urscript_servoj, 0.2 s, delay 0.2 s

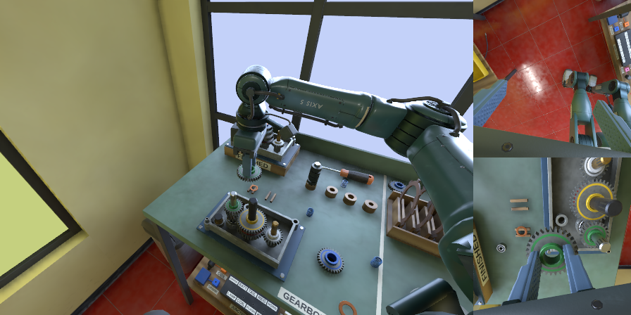R joints 87 44 -78 101 -91 99 7, 468 -195 163, 1 0 -100, -76 65 -1, 29. L joints 138 83 -111 120 110 -110 40, 320 368 270, -1 0 -100, 0 -100 0, 110. Torso joints 376. Base. Head -20 38. Camera 111 -30 497, 74 -27 -61, -34 -94 0
servoj([1.5131, 0.7718, -1.3693, 1.7642, -1.5923, 1.7283, 0.1167]) # right
rq_move(188) # right
servoj([2.4106, 1.4400, -1.9375, 2.0993, 1.9141, -1.9212, 0.7016]) # left
rq_move(0) # left
set_torso([0.376])
set_base([0.000, 0.000, 0.0000])
set_head([-0.3500, 0.6586])

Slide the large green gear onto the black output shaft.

servoj([1.5364, 0.8563, -1.3358, 1.9009, -1.5362, 1.7765, 0.1985]) # right
rq_move(255) # right
set_base([0.000, 0.000, 0.0001])
